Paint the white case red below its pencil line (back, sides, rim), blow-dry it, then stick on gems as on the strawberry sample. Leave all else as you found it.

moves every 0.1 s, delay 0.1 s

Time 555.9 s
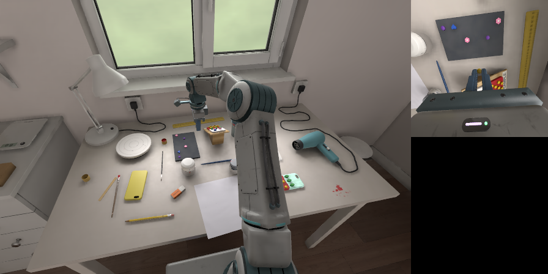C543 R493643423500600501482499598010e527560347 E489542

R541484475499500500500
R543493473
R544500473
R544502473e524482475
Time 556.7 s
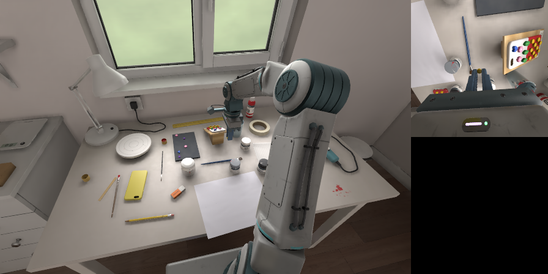C543 R529640400500600501482500598010e546540326 E489542

R545510473
R544509473
R544509473e517494481
R544509472
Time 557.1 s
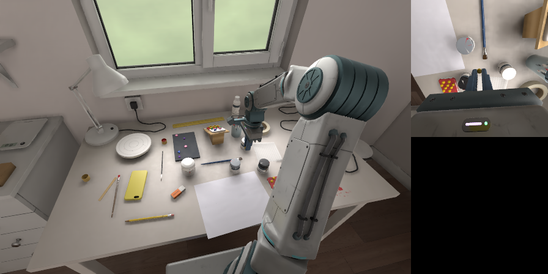C543 R548644389500600501482499598010e552536317 E489542

R545510472
R544510473
R543513474
R541517474
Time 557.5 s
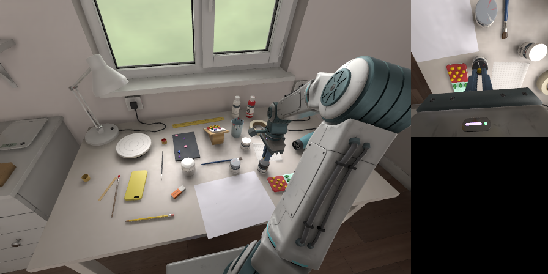C543 R566648377500600500482500598010e559534309 E489542

R537524476
R531529481500500500500
R521527488e519511504
R511519493
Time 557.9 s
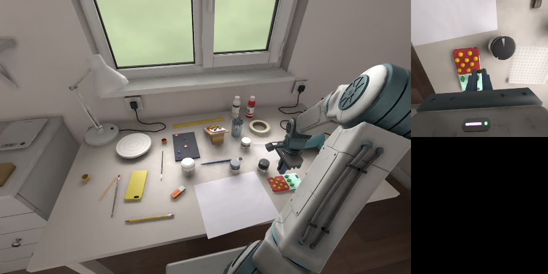C543 R581658368500600500482500598010e566536308 E489542

R504509497
hold
hold
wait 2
R499502501
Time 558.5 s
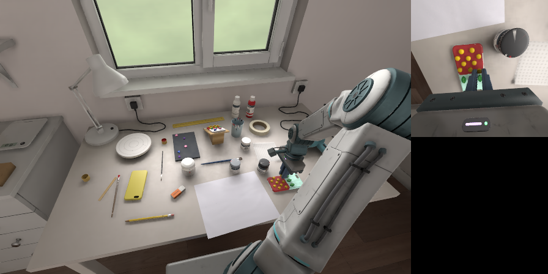C543 R582662367500600500482500598010e569538309 E489542

R499504501500499500500
R499508501
R499509501500499500500
R499507501
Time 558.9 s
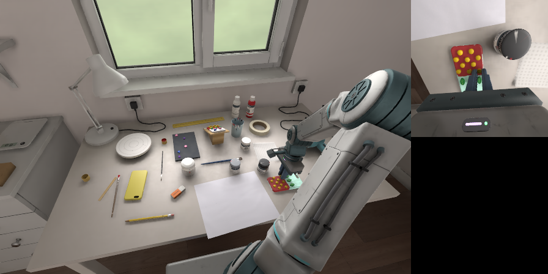C543 R582664367500600500481500598010e570539310 E489542

R500504500
R500504500
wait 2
R500503500
R500502500500500500507
hold
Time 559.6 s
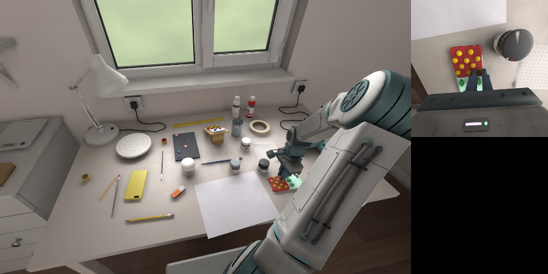C543 R582665368500600500481500598010e570540311 E489542

R500502500500500500510
R500502500500500500504
hold
hold
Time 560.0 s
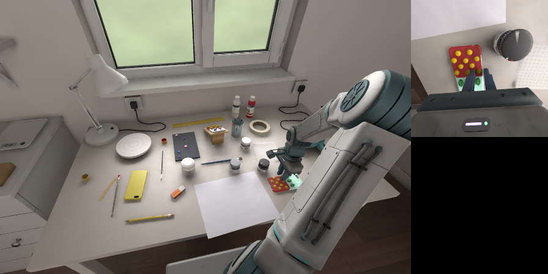C543 R582665368500600500481500598014e570540311 E489542

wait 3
R500499500
R500497500
R500494500
R500493500
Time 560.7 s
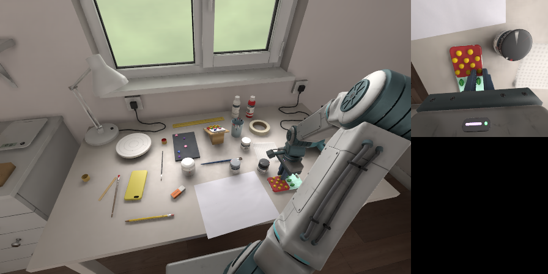C543 R582664368500600500481500598014e570540310 E489542

hold
R500498500
hold
R500500500500500500494
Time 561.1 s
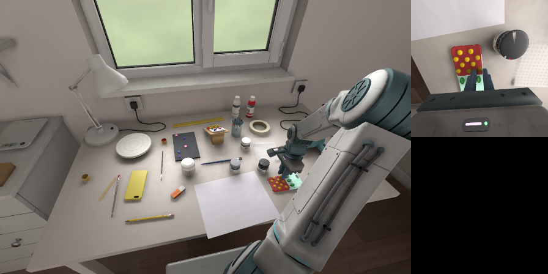C543 R582662368500600500481500598014e569539309 E489542

hold
hold
hold
R500501500500500500494
R500503500
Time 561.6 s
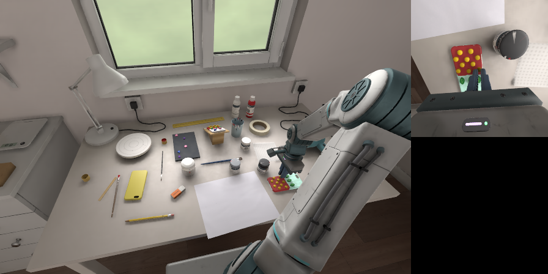C543 R582663368500600500481500598000e569539310 E489542

R500504500
R500504499
hold
hold
R499497500
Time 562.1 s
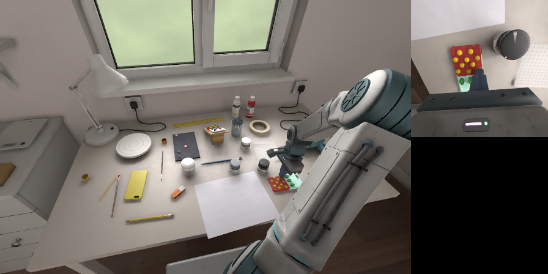C543 R582663368500600501481499598000e570539310 E489542

R496489501
R488476506
R478467510500500500510
R468468514500500500507
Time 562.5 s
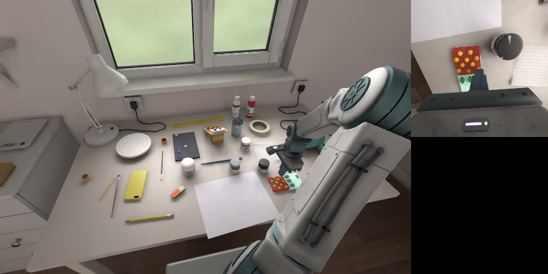C543 R580658369500600500481500598000e567537308 E489542

R460475517e482492499
R456484519
R455489520500500500505
R453492521
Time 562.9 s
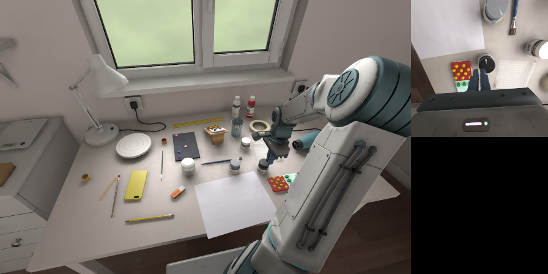C543 R565648375500600501481500598004e559533307 E489542

R453492521
R453492521
R454492521500500500504
R454492520e489506517
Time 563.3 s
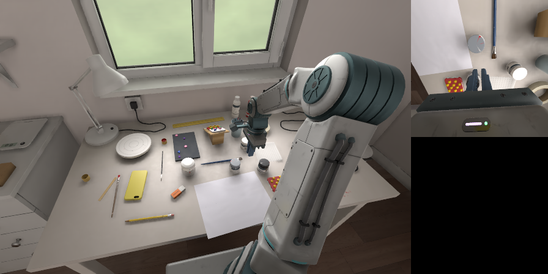C543 R545644384500600500481500598008e551534313 E489542

R454492520
R454492520
R453492521500500501504
R453492521
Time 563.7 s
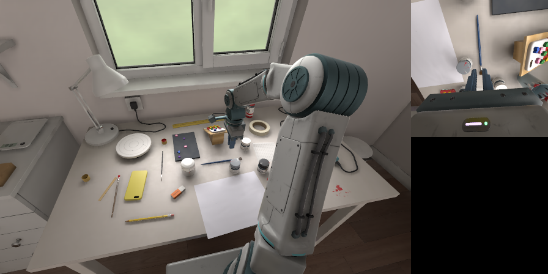C543 R525641393501600500481500598012e546537320 E489542

R454494521
R454502520
R456511520500500500504
R457522520e481524529
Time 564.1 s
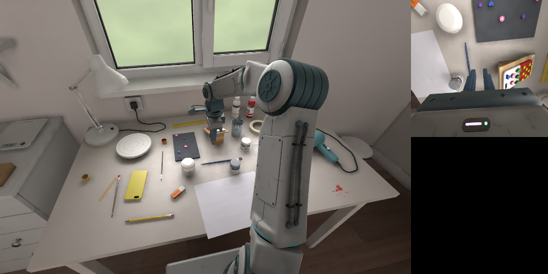C543 R506639401500600500481500598016e538542329 E489542

R458530519e480528530
R458534518e477531529
R461532518e475531526
R469526514e479525520
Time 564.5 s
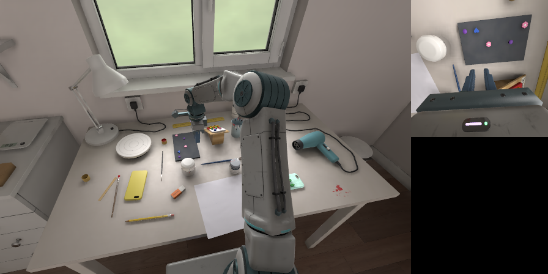C543 R486652410500600499481500598020e526556344 E489542

R479518509501500500503e486517513
R489508504
R496502502
hold
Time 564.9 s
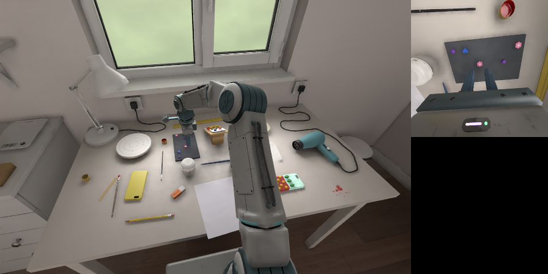C543 R478659414500600500481500598023e522561348 E489542

hold
hold
R498504499500499500500
R497509499500498500500
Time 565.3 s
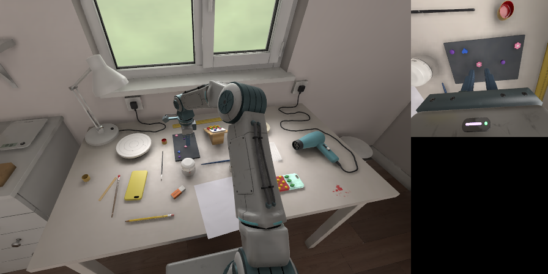C543 R478659414500600500481500598023e522562348 E489542

R496513499500497500500
R496514500500497500500
R497511500
R499507500
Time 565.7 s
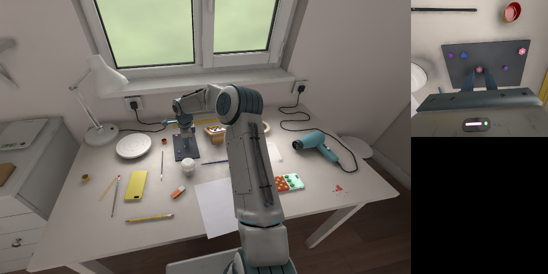C543 R476664414500600500477500597023e521564350 E489542

hold
R500501500
R500500500500500500488
R500500500
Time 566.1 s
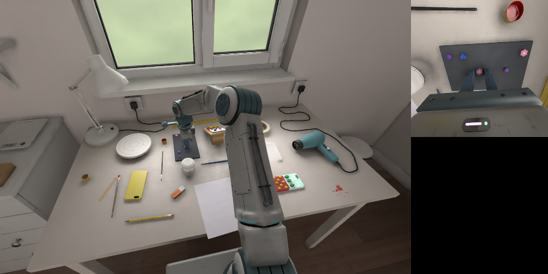C543 R476665414500600500477500597023e520565350 E489542

hold
hold
R500500500500500500493
R500500500500500500493
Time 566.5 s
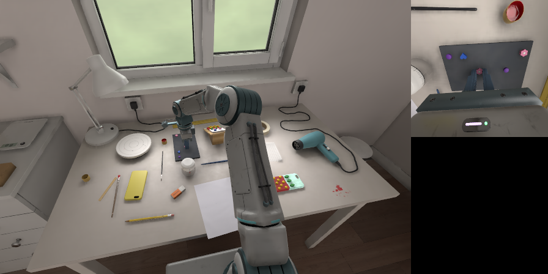C543 R476665414500600500477500597013e520565350 E489542

R500500500500500500494
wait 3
R501495499
R505490498
R516486493
R529485487
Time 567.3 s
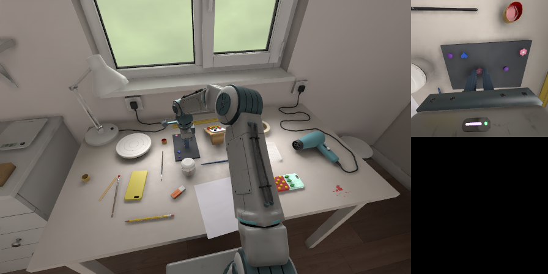C543 R477663413500600500477500597013e521563349 E489542

R540486483
R546488480e530475480
R548490479e531477478
R548490478500501500500e528478476
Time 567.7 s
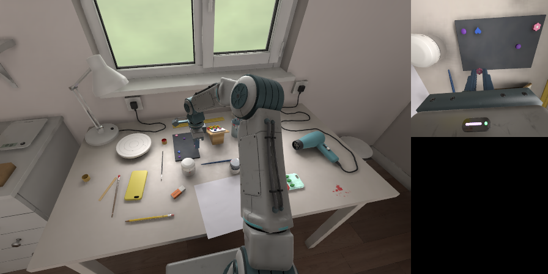C543 R492658407500600501477499597013e531553342 E489542

R548491478
R548491478
R549490478
R548490479
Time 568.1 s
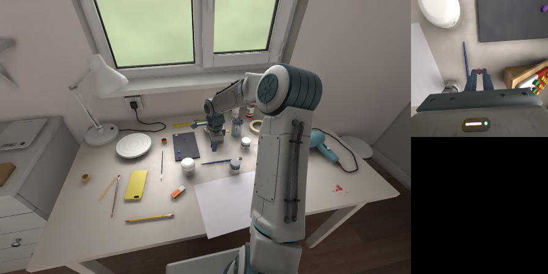C543 R512653398500600501478499598013e542544331 E489542

R548492479499501500500
R548494479e520488476
R549496479e520490477
R549497479e518491478
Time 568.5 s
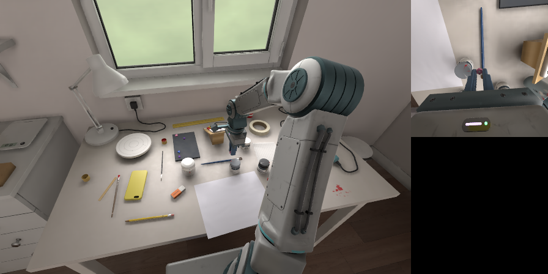C543 R532650389500600500478500598013e550538321 E489542

R548498479500501500500e515493479
R548499478e515494480
R548500478e514495481
R548501479e514497483
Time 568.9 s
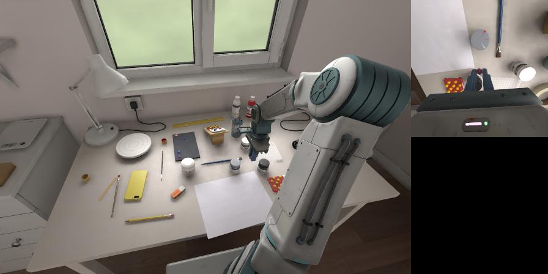C543 R553649380500600501479499598013e557535312 E489542

R548503479e515499485
R548506479e517501487
R548512479500501499500e520504491
R548518479
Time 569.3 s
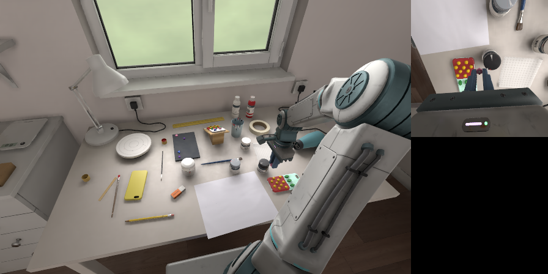C543 R575651370500600501479499598013e565534304 E489542

R546520480500501500500
R542520482
R529517487
R515513493
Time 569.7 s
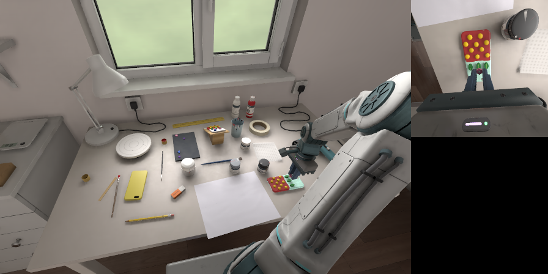C543 R592659362500600500481500598013e573538303 E489542

R506506497
R502502500
hold
hold
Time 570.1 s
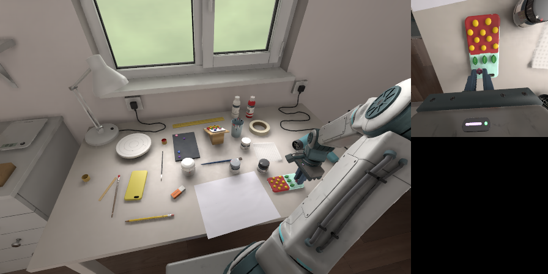C543 R596662360500600500481500598013e576539303 E489542

hold
hold
R499502499
R499504499
R499507499
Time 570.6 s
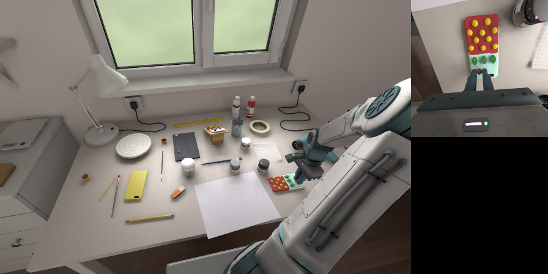C543 R596662360500600500481500598013e576539303 E489542

R500509499
R500508499
R500505500
hold
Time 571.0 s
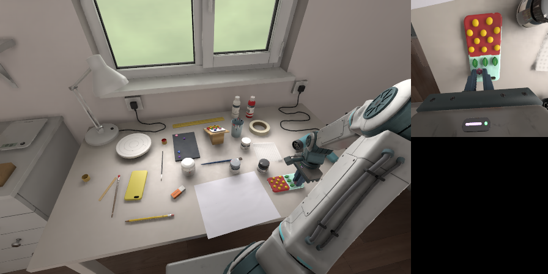C543 R596665360500600500481500598013e577541305 E489542

hold
hold
R500503500500500500505
hold
R500502500500500500510
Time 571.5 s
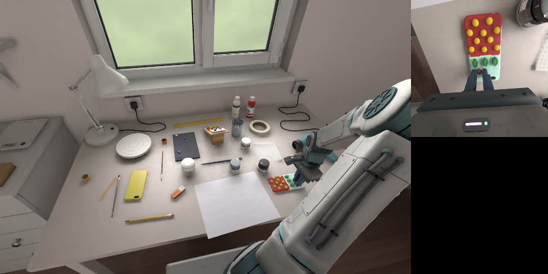C543 R596665360500600500481500598013e577541305 E489542

R500502500500500500504
hold
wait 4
R500500500
R500497500
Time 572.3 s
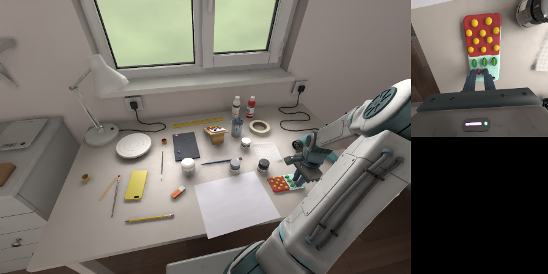C543 R596665360500600500481500598017e576541305 E489542

R500494500
R499493500
R500496500
hold
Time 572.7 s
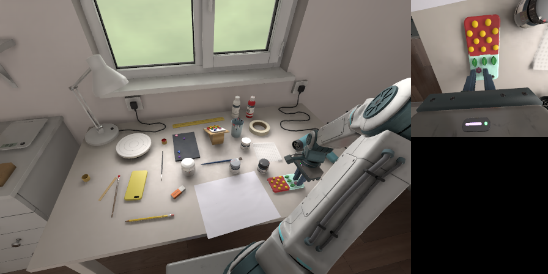C543 R596663360500600500481500598017e576540304 E489542

hold
R500500500500500500492
hold
hold
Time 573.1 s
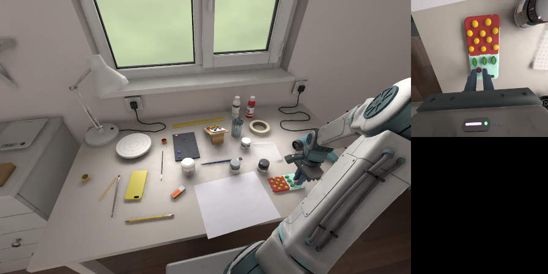C543 R596663360500600500481500598008e576540304 E489542

hold
R500500500500500500492
R500502500
R500504500
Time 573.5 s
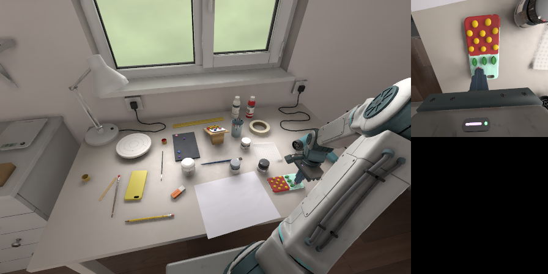C543 R596663360500600500481500598000e576540304 E489542

R500504500
R500503500
R500504500
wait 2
R498498500
R496492502
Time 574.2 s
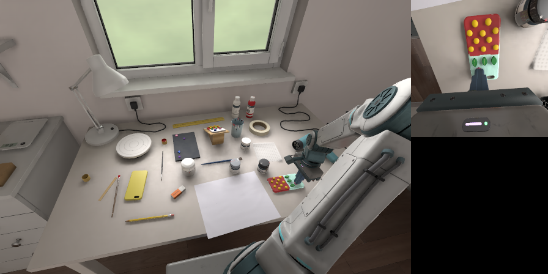C543 R596664360500600500481500598000e576540304 E489542

R486484508
R475478514500500500510e485491498
R465477520500500500506
R461479522
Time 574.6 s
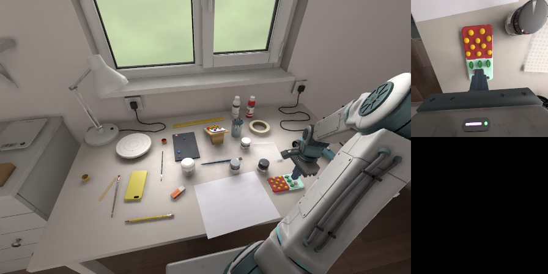C543 R590658363500600500481500598008e572537303 E489542

R457481525500500500506
R456483525
R455486525
R455489526500500500504
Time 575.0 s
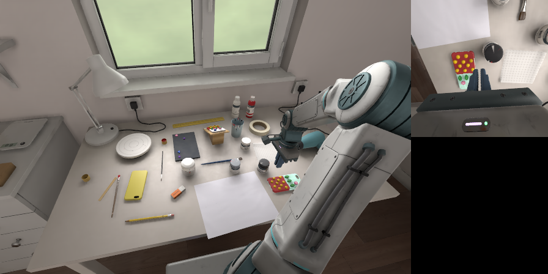C543 R573650373500600500481500598005e563534306 E489542

R454490527e488503515
R454491526
R454491526
R454491526
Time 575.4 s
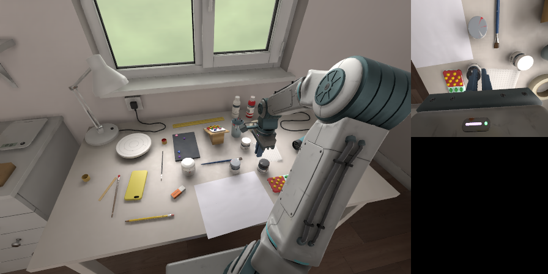C543 R552645385500600500481500598008e555536314 E489542

R454491527
R454491526500500500504
R454491526
R454491526e486512522
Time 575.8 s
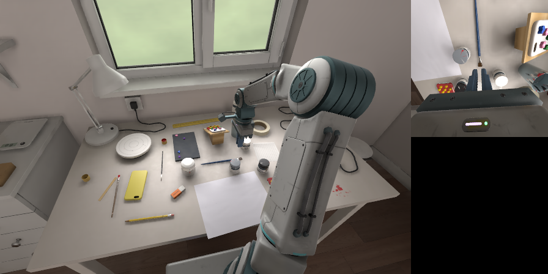C543 R532641396501600500481500598012e548539323 E489542

R454492527
R454493527500500501503
R454496526
R455501526
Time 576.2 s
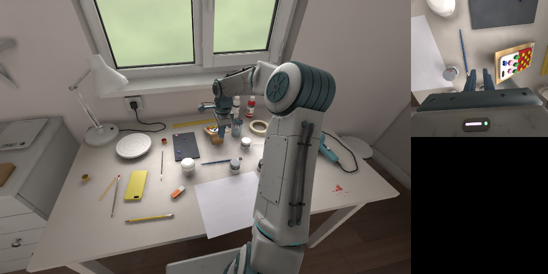C543 R515638406500600500481500598015e543544331 E489542

R456509525501499500500
R456516525501499500503
R458520524e475531528
R458523525e474535527
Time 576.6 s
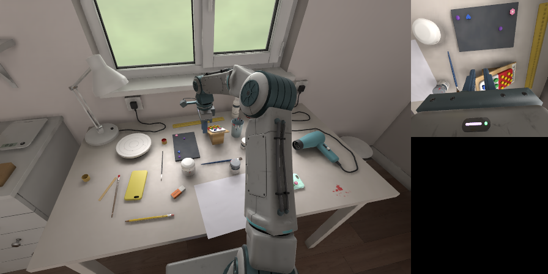C543 R494642418500600500480500598018e530557345 E489542

R458524524e471538525
R458523524500500500503e467541523
R458523524e464545520
R461522523e463548517
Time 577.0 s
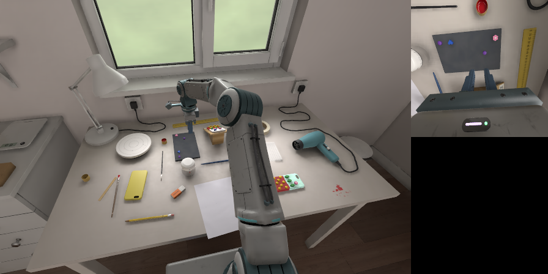C543 R479650427500600500480500598021e520569353 E489542

R469518518
R479511512
R490505506
hold
